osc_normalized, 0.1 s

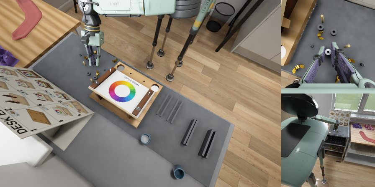R 780 -159 818, 46 19 -87, 38 -92 0, 16. Base. Camera 990 241 1375, -34 -18 -92, -57 82 5

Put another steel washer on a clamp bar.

[0.000, 0.000, 0.000, 0.000, 0.000, 0.000, 0.76, 0.000, 0.000, 0.000]
